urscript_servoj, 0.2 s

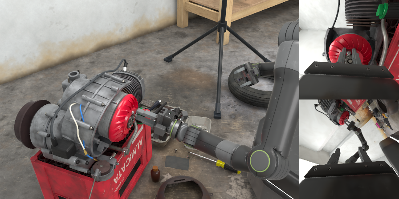R joints 26 3 37 102 -105 -165, 456 -36 315, -21 95 23, -67 3 -74, 58. L joints -20 35 96 -96 -38 38, 437 550 407, 86 48 19, 13 15 -98, 19. Torso joints 229. Camera -332 1044 1117, 67 -47 -58, -60 -80 -4
servoj([0.4456, 0.0552, 0.6498, 1.7824, -1.8340, -2.8843]) # right
rq_move(120) # right
servoj([-0.3493, 0.6099, 1.6817, -1.6827, -0.6551, 0.6615]) # left
rq_move(211) # left
set_torso([0.229])

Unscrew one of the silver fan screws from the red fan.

servoj([0.4457, 0.0556, 0.6490, 1.7825, -1.8340, -2.8847]) # right
servoj([-0.3441, 0.6031, 1.6712, -1.6906, -0.6566, 0.3022]) # left
rq_move(237) # left
